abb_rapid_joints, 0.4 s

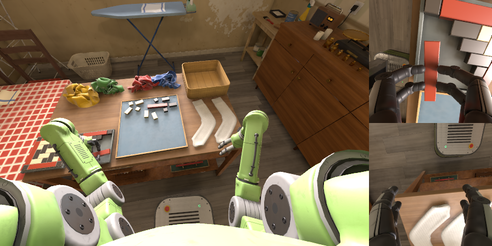R joints 18 -39 64 89 65 -154 -43, 359 -285 71, 0 0 -100, 0 100 0, 126, tips 18 -74 147, 18 74 147, -18 74 147, -18 -74 147. L joints 38 -13 51 74 121 148 -84, 391 433 53, 0 -1 -100, 97 22 0, 20, tips 18 19 130, 18 -17 131, -18 -18 131, -18 19 131. Torso joints 688. Base. Camera 102 -5 742, 55 -4 -84, -8 -100 0
T_ROB_R: MoveAbsJ [17.5,-38.6,64.1,89.5,64.9,-153.6,-42.6], vmax, fine, tool0;
T_ROB_R: g_MoveTo 126.1;
T_ROB_R: Set_thumb [18.4,-73.8,146.7];
T_ROB_R: Set_index [18.4,73.7,146.7];
T_ROB_R: Set_middle [-18.4,73.7,146.7];
T_ROB_R: Set_ring [-18.4,-73.7,146.7];
T_ROB_L: MoveAbsJ [37.6,-13.3,51.4,74.5,120.7,147.7,-84.3], vmax, fine, tool0;
T_ROB_L: g_MoveTo 20.2;
T_ROB_L: Set_thumb [18.4,18.9,130.3];
T_ROB_L: Set_index [18.4,-17.3,130.6];
T_ROB_L: Set_middle [-18.4,-17.5,130.5];
T_ROB_L: Set_ring [-18.4,18.5,131.0];
Set_torso [688.4];
Set_base [0.0,0.0,0.0];

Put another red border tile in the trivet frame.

T_ROB_L: MoveAbsJ [43.2,-12.2,52.7,70.8,122.2,144.9,-96.0], vmax, fine, tool0;
T_ROB_L: g_MoveTo 5.6;
T_ROB_L: Set_thumb [18.4,14.5,128.2];
T_ROB_L: Set_index [18.4,-8.2,125.6];
T_ROB_L: Set_middle [-18.4,-9.1,126.4];
T_ROB_L: Set_ring [-18.4,7.6,125.9];
Set_base [-0.2,0.2,0.0];
